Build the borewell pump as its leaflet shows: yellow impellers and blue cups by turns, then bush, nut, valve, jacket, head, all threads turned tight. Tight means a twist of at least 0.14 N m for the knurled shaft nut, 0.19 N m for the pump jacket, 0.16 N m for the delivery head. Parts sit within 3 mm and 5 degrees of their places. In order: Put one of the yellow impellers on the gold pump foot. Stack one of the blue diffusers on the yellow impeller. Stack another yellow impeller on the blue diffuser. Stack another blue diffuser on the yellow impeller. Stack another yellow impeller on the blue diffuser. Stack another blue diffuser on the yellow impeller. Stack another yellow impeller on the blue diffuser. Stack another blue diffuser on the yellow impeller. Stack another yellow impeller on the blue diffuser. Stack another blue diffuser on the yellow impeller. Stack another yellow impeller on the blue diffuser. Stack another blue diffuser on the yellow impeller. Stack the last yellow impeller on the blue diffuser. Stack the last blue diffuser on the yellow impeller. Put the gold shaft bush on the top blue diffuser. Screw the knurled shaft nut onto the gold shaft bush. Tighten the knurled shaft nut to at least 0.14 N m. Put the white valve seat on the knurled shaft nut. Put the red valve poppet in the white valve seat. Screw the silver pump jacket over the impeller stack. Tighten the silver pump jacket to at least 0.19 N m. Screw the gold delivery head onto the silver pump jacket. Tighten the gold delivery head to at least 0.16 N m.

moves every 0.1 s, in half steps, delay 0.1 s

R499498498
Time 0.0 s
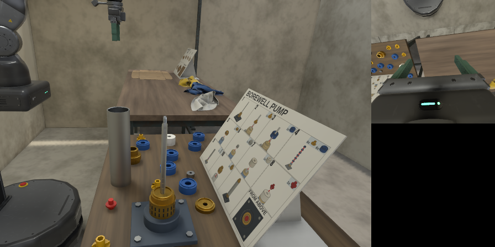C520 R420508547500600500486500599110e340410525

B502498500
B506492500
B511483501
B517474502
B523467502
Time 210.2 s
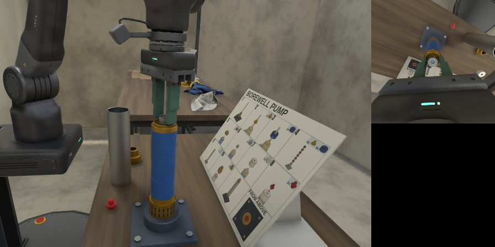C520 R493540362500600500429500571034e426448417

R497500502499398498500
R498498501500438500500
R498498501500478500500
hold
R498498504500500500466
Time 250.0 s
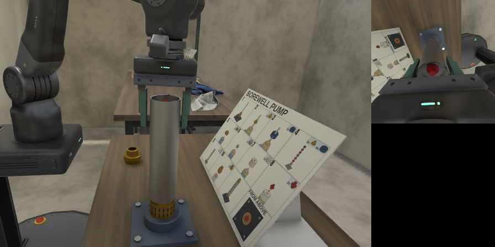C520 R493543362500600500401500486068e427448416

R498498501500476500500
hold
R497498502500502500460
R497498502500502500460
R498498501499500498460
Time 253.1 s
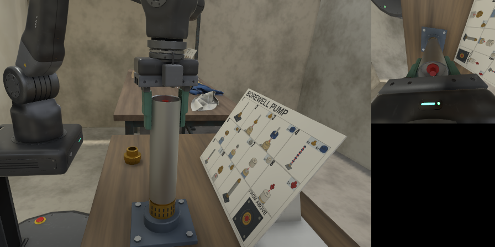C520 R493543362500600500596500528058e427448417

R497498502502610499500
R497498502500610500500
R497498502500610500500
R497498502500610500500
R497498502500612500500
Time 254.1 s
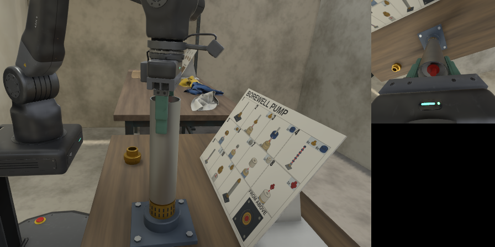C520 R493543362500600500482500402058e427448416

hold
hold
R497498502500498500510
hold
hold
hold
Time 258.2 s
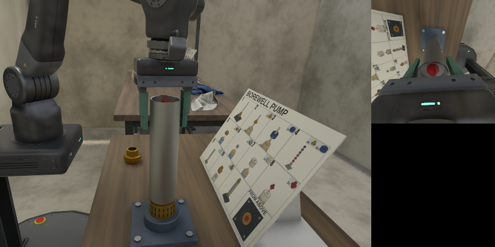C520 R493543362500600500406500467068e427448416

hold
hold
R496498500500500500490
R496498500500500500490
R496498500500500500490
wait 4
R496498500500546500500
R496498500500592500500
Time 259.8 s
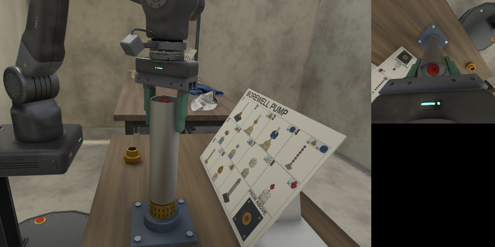C520 R493544362500600500417500556059e427448416

R496498500501612502500
R496498500501610502500
R494498501501610502500
R494498501501610502500
R494498501501610502500
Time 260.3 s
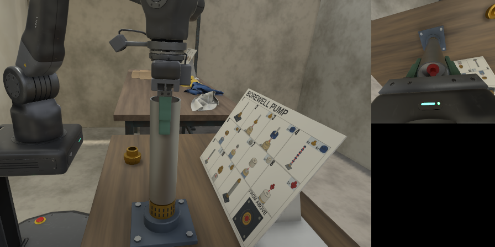C520 R493544362500600500505500600059e427448416

R494498501501610502500
R494498501500612500500
R495498503500612500500
R495498503500610500500
R497498502500610500500
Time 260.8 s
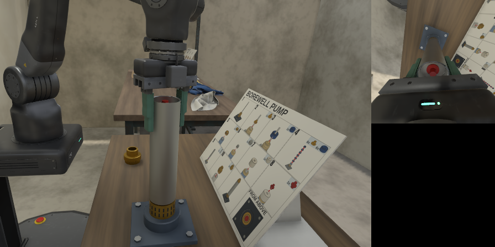C520 R493544362500600500588500547059e427448416

R497498502500610500500
R497498502500610500500
R497498502500610500500
R497498502500610500500
R497498502500610500500
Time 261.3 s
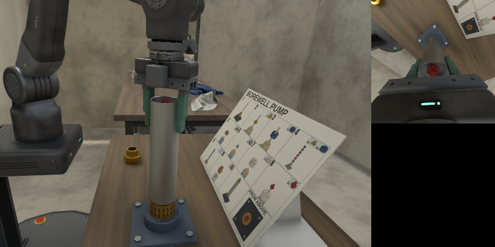C520 R493544362500600500586500449059e427448416

R497498502500610500500
R497498502500608500500
R497498502500608500500
R497498502500602500500
R497498502500564500500
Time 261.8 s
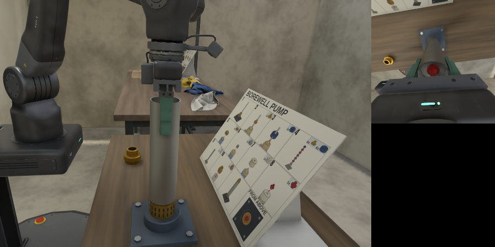C520 R493544362500600500502500400059e427448416

hold
R497498502500504500500
hold
hold
R497498502500498500510
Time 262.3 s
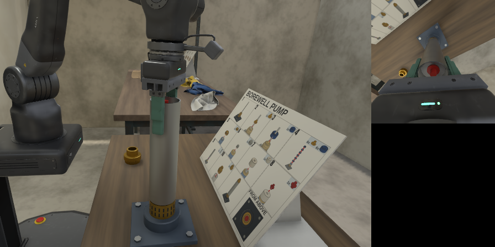C520 R493544362500600500473500404059e427448416

R497498502500498500509
hold
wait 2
R498498501
R498498501500492500500
R498498501500454500500
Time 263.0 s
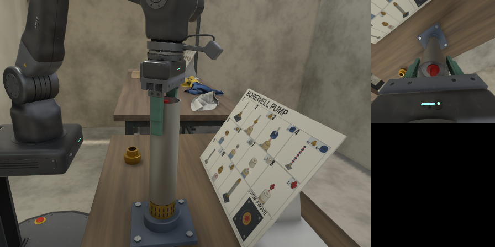C520 R493544362500600500473500404068e427448416

R498498501500414500500
R498498501499396498500
R498498501499392498500
R498498501500390500500
R498498501500390500500
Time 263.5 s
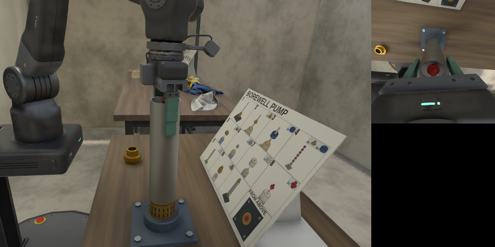C520 R493544362500600500545499411068e427448416

R498498501500390500500
R497498502500392500500
R498498504500392500500
R499498503500390500500
R498498501500390500500
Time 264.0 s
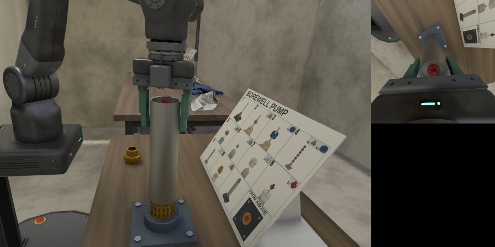C520 R493544362500600500600500492068e427448416

R498498501500392500500
R497498502500392500500
R497498502500390500500
R498498501500390500500
R498498501500392500500
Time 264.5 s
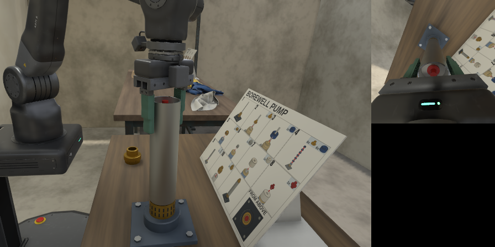C520 R493544362500600500559500581068e427448416

R498500501500392500500
R498500501500390500500
R498498501500390500500
R497498502500390500500
R498498504500392500500
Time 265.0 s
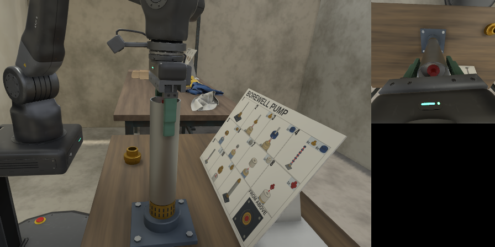C520 R493544362500600500462499592068e427449416

R499498503500392500500
R498498501499390498500
R498498501499390498500
R498498501500392500500
R498498501500398500500
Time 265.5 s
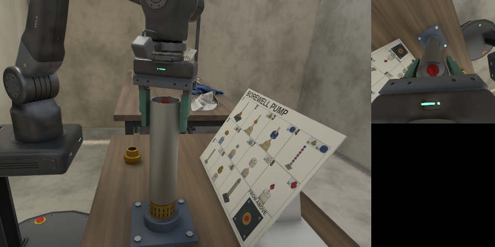C520 R493544362500600500401500515068e427448416

R498498501500436500500
R497498502500478500500
hold
R498498501500500500460
R498498501500500500460
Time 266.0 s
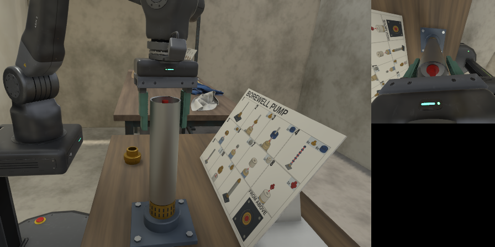C520 R493544362499600500406499467068e427448416

R498498501500500500460
R497498502500500500460
R497498502500500500490
R497498502500500500490
R497498502500500500490
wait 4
R496498500500546500500
R496498500500592500500
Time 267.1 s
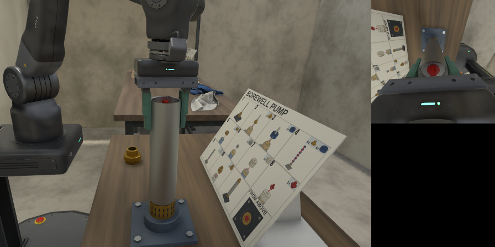C520 R493544362500600500406500467058e427448416

R497498502500608500500
R497500502500610500500
R497498502500610500500
R497498502500610500500
R497498502500612500500
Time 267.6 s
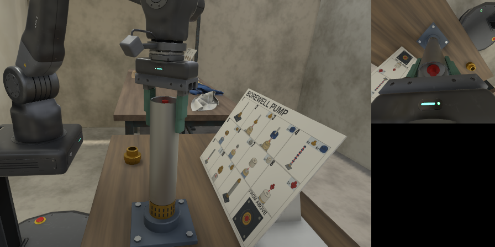C520 R493544362500600500418500557058e427448416

R496498500500612500500
R496498500501610502500
R497500502501610502500
R497500502501610502500
R497498502501610502500
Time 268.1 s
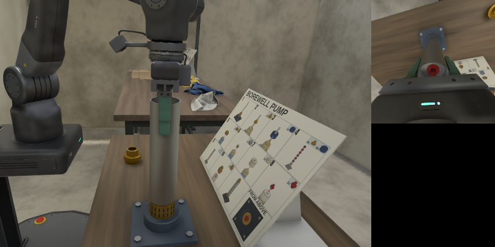C520 R493544362500600500506500600058e427448416

R497498502501610502500
R497498502500610500500
R497498502500610500500
R497498502500608500500
R496498500500608500500
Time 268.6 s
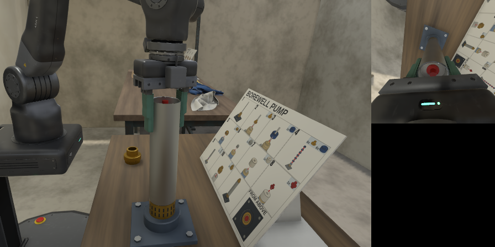C520 R493544362500600500589500546058e427448416

R496498500500610500500
R496498500500610500500
R497498502500610500500
R497498502500608500500
R497498502500608500500
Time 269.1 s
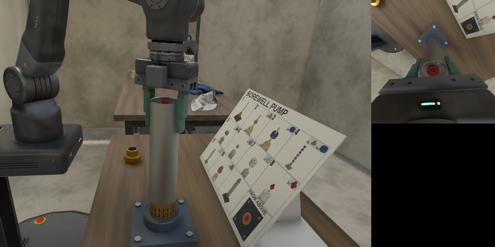C520 R493544362500600500586500448058e427448416

R496498500500610500500
R496498500500602500500
R496498500500564500500
R497498502500526500500
hold
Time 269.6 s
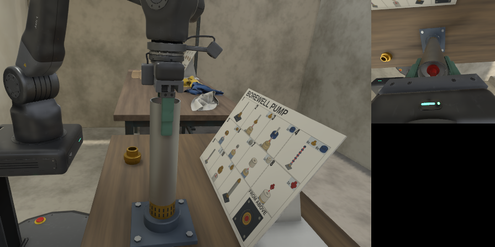C520 R493544362500600500518500402058e427449416

hold
R498498501500510500514
hold
hold
hold
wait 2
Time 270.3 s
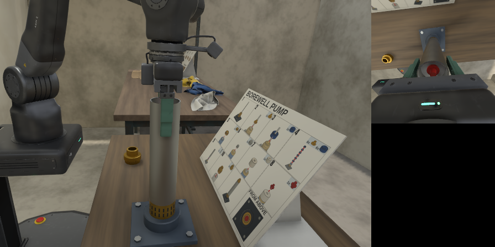C520 R493544362500600500515500401072e428449416

R497494502
R497472502
R498446501
R498422501
R497408507499498498504
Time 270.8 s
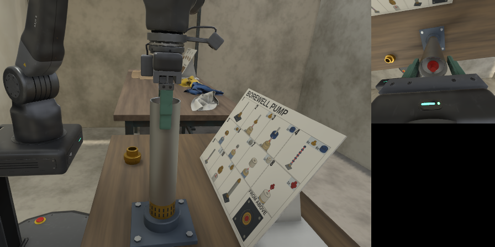C520 R493539362500600500513500401072e426447417

R488414526500490500500
R478430549500484500500
R467466572500480500500
R460502588500478500500
R459526593500476500500
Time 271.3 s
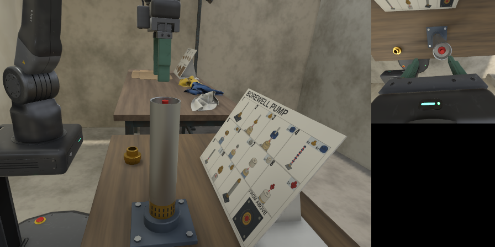C520 R489520371500600500523500403076e416441425

R459536591500474500500
R461546585500474500500
R463554581502472499500
R464562579503472501500
R466566575501472502500
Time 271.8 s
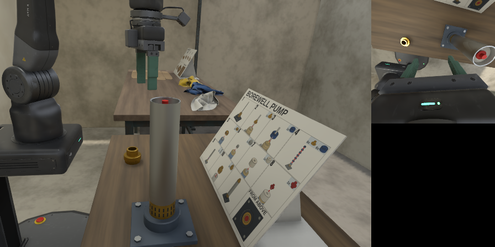C520 R478531395501600499546499411076e403437435

R470570570500472500500
R471574567500472500500
R472578564500472500500
R472580562502474499500
R473580559502474499500
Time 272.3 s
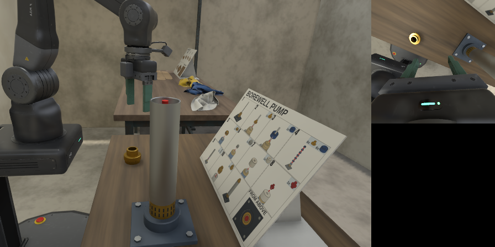C520 R470551414500600499568499426076e401436440

R475582558500474500500
R475584558500476500500
R475584555502478499500
R479578546502480499500
R483572537500484500500
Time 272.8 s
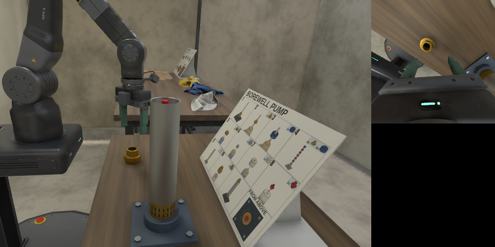C520 R463574429500600499583499444076e413439444

R489560521500490500500
R494546509
R499526503
R498508501
hold
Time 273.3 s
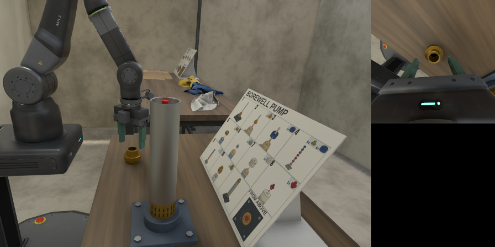C520 R461589434500600499587500451076e427445447

hold
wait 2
R502500499
hold
R501500497
hold
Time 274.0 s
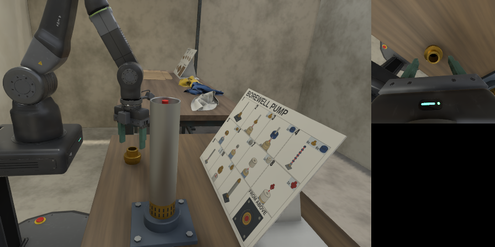C520 R461589434500600500587500451076e427445447

hold
hold
R500508500500498500500
R501520497
R501542497
R500558500
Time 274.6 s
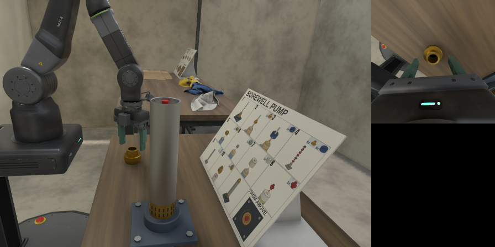C520 R461591434500600500588500452076e430446447

R498546501
R497522499
hold
hold
hold
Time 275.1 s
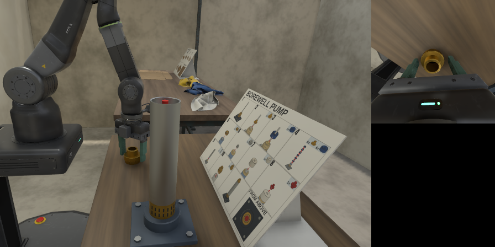C520 R461600434500600500588500452076e440453448

R498500501500500500460
R498500501500500500460
R500498500500500500460
R500498500500500500460
R500498500500500500490
R498498501500500500490
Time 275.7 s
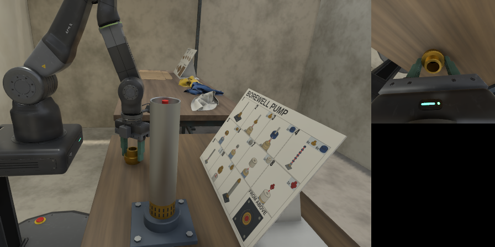C520 R461600434500600500588500452058e440453448

R498486501500498500490
R498462501500496500500
R499436498502490499500
R500412496502480499500
R503402489500472500500
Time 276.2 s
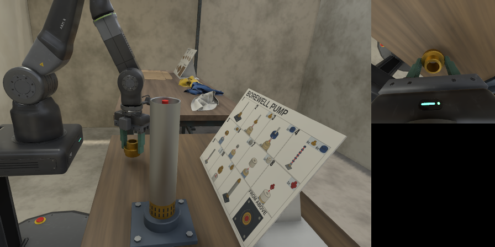C520 R461591434500600500590500457058e432448447

R509400480500468500500
R513404471500466500500
R516408465500464500500
R519416458500464500500
R519422455500464500500
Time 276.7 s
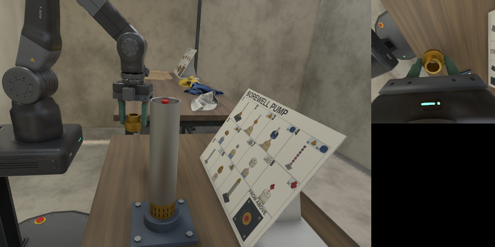C520 R464565426500600501599500487058e407437443

R521426454499464498500
R520428452499466498500
R520432452498466501500
R522434451498464501500
R522436449500464500500
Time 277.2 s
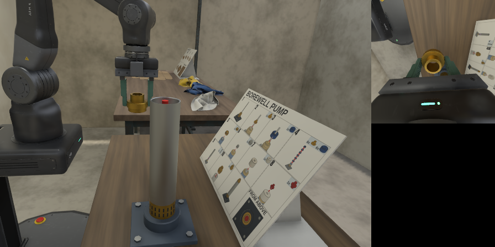C520 R470546414500600500598500520058e399436440

R523438446500464500500
R524442443500464500500
R525444442500466500500
R526446439500466500500
R527450434499464498500
